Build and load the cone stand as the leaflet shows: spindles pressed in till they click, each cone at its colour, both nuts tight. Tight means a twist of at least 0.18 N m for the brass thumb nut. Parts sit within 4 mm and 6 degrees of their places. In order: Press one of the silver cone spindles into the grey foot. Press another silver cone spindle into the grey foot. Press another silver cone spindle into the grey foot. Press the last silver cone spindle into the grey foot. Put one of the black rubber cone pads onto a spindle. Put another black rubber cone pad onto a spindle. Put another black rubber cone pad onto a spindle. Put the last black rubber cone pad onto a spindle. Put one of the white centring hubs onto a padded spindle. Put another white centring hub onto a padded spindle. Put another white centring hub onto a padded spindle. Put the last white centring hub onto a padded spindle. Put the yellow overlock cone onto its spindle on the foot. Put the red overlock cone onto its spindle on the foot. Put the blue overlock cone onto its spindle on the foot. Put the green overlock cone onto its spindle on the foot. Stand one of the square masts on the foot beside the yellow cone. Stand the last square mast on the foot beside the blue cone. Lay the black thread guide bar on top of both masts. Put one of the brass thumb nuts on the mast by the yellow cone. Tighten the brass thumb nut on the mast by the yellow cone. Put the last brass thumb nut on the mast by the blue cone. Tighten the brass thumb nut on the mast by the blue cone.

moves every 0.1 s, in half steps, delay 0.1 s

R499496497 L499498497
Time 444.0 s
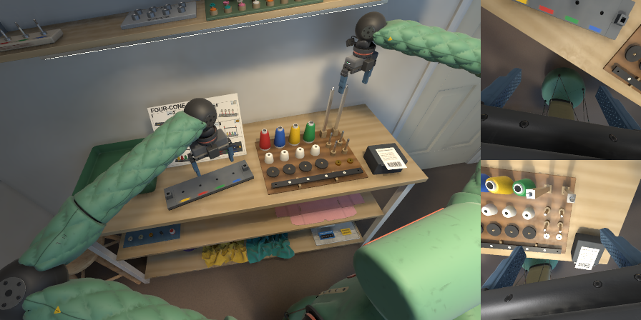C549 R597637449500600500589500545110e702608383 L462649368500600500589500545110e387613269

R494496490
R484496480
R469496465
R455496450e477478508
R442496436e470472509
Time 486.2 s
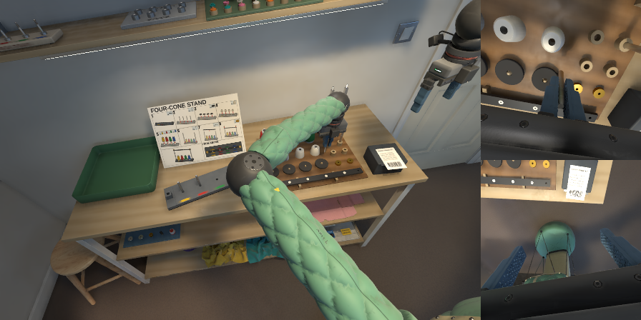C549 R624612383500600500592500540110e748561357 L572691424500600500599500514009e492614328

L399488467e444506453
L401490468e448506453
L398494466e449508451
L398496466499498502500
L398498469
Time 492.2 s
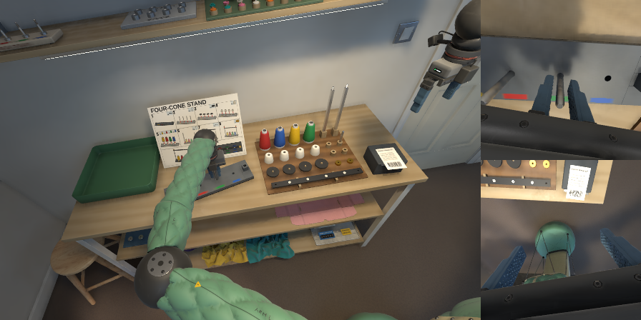C549 R623612383500600500592500540110e748561358 L450703401500600500598500520023e448626275

L502462496
L501444498e508482514
L503438499500500500503e509480516
L514448503e510488519
L527468506e512494525
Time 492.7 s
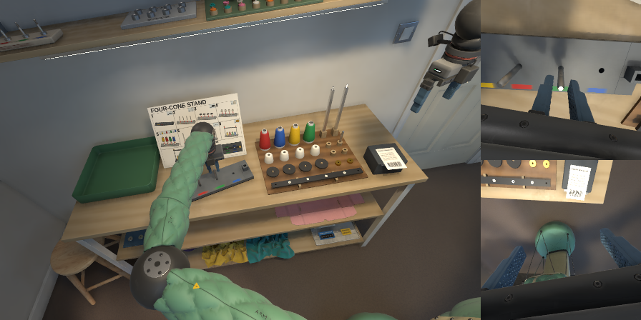C549 R624612382500600500592500540110e748561358 L451692401500600500598500520026e448621275

L549476515e517492532
L572476524e521492544
L592478528e525496550
L602480531e530494558
L605482533500502500500e534492562
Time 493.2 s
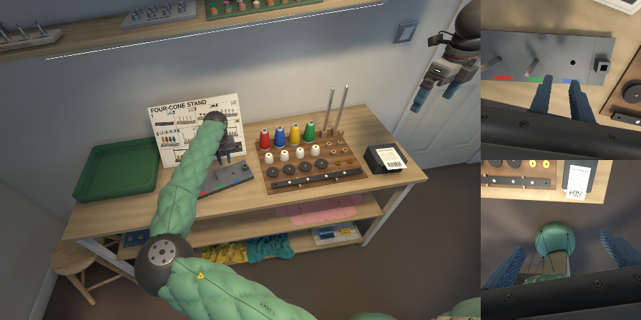C549 R623612383500600500592500540110e748561358 L466686406500600500598500520026e451618280

L605482533e536496563
L604484530e537498562
L606486531501502498500e540496563
L603488529e542498564
L603490529500502500500e546502566
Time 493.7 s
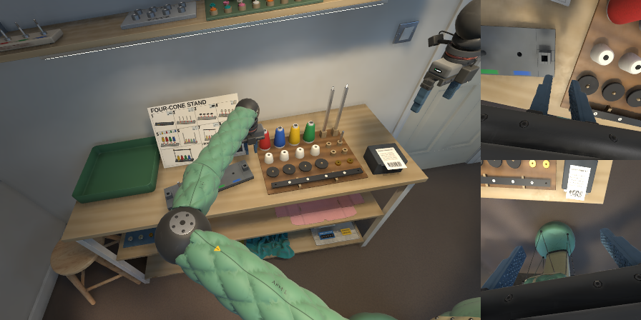C549 R624612383500600500592500540110e748561357 L498682416500600500598500518026e461614296

L604494530e549504568
L603494529500502500500e552504567
L603494529e555506567
L604496530501502498500e560506570
L603500529e560508565
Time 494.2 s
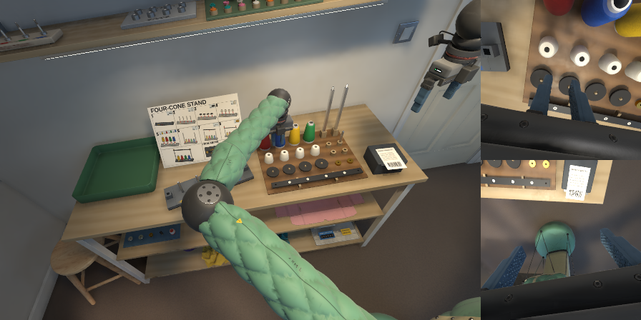C549 R624612383500600500592500540110e748561357 L527682425500600500599500517026e475612312

L604500528500502500500e564510565
L602500527500502500500e567512565
L601500528e570514564
L604502528503502499500e573514563
L602504527e575514559
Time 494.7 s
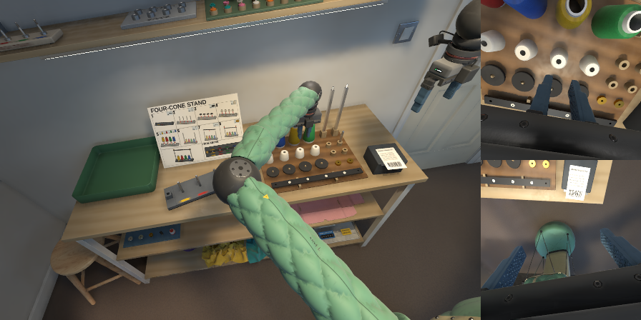C549 R624612383500600500592500540110e748561357 L556682433500600499599500515026e492612327

L602504527500502500500e580518558
L601502528500502500500e586520559
L604502528e588520556
L600504526e588522551
L588510523e581524543
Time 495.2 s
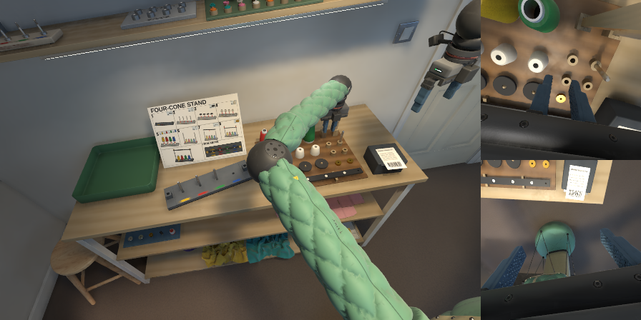C549 R624612383500600500592500540110e748561358 L582684441500600499599500514026e509613338

L566512518e569524536
L541508509
L521504503501502498500
L505498498
hold
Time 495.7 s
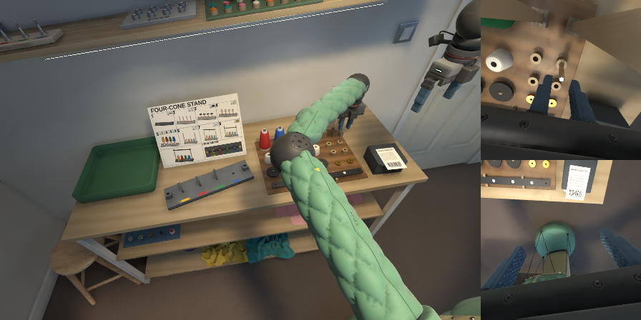C549 R624612383500600500592500540110e747560358 L599687445500600500599500513026e522616345

L499496497
hold
hold
hold
L497496496
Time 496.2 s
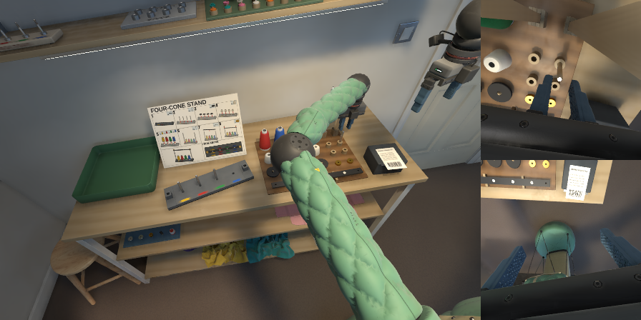C549 R624612383500600500592500540110e747561357 L599687445500600500599500513026e522616345

L496496495
L496496495
hold
hold
L500512496
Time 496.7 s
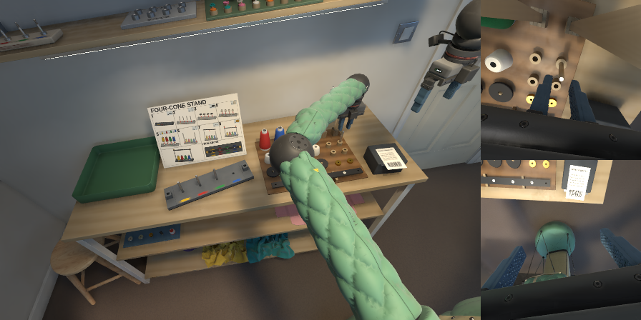C549 R624612383500600500592500540110e747561357 L598687445500600500599500513026e521616344

L502532496
L499550497
L499560497e516544513
L499550497e517534511
L499528497502500501500
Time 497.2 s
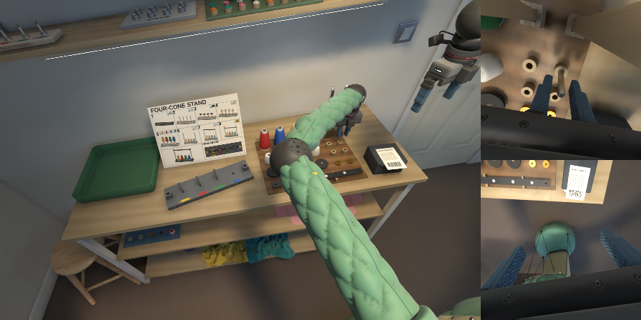C549 R624612383500600500592500540110e747561358 L598700445500600499599500513026e522622345

L499512497
hold
hold
L499496497500500500474
hold
hold
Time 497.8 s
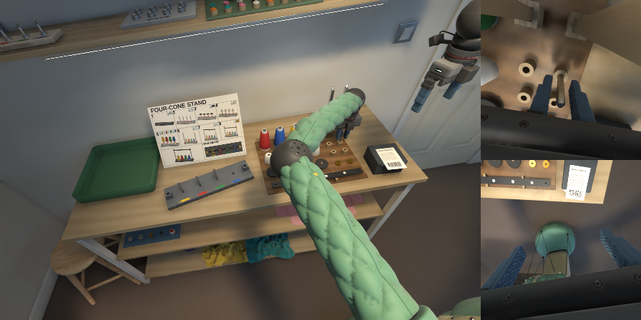C549 R624612383500600500592500540110e747561358 L599702445500600500599500513024e522624346

hold
hold
hold
L497482496
L497466496
L493460496
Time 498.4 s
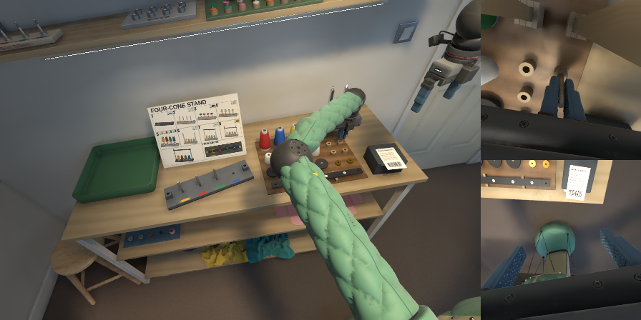C549 R624612383500600500592500540110e747561358 L598700445500600500599500513009e522622345

L485464494
L462468486
L439472478e462492481
L416472474e447492473
L405470470e439492466
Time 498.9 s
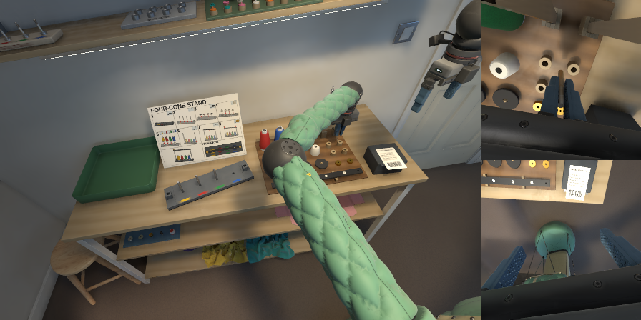C549 R624612383500600500592500540110e747560358 L588692442500600500599500513009e511617340

L398470466500498500500e434494461
L399474467e439498462
L399476467498498499500e442500461
L399476467498498499500e444500460
L398476466e445502458
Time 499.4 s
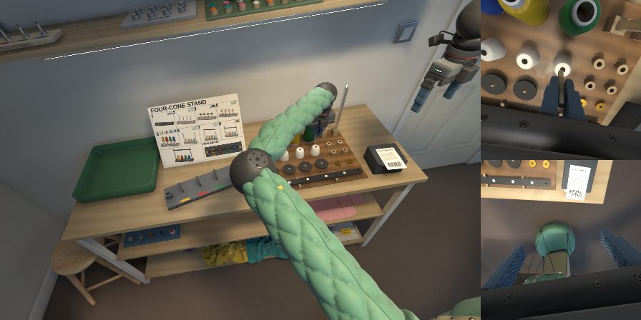C549 R624612383500600500592500540110e748561357 L563686435500600500599500514009e494614329

L396480465499498502500e446506457
L399484464500496500500e451502457
L399486464
L397490464500498500500
L395494463499498502500e456512455
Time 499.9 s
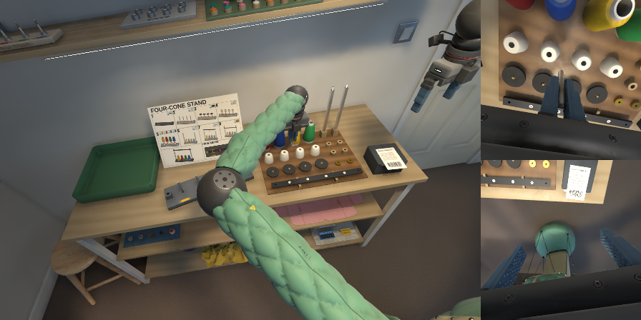C549 R624612383500600500592500540110e748561357 L532682425500600500599499516009e473612310

L396502461499496502500e459510454
L399506460e461516455
L399508460500498500500e462518456
L399508463500498500500e466520458
L397512464500498500500e468524459
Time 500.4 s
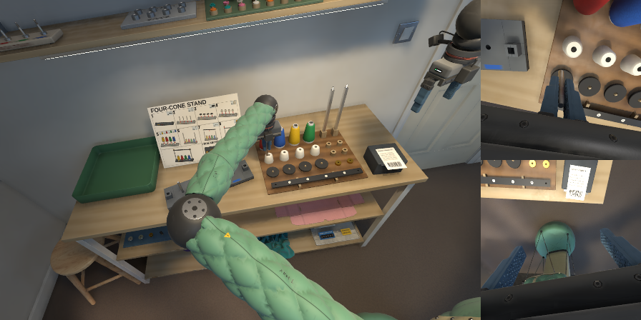C549 R624612383500600500592500540110e748561357 L503683415500600500598500519009e460614294

L399518467e474524465
L403524474e479526472
L413528479e485528482
L431530485e491524491
L448528490
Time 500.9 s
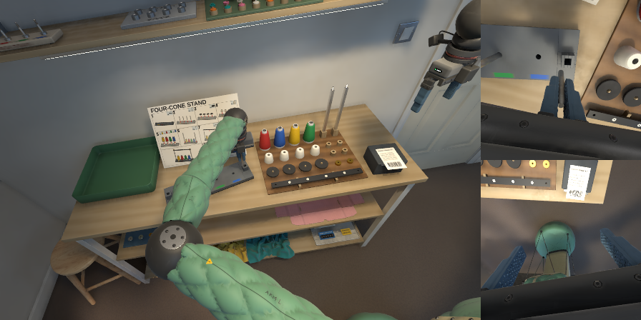C549 R624612382500600500592500540110e748561358 L477690409500600500598500519009e453619284

L466520495
L477516496
L486508497
L492504498
hold
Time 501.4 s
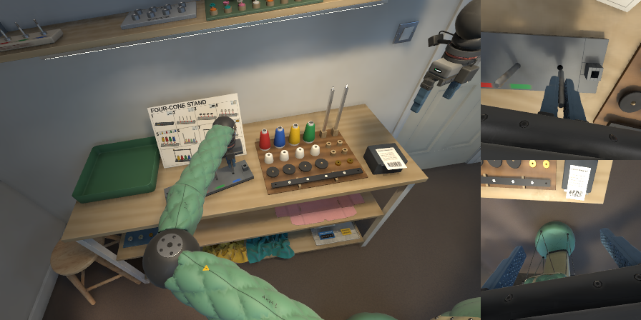C549 R624612383500600500592500540110e748561357 L469696408500600500598500519009e452622283

hold
hold
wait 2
L504496497
hold
L503496499
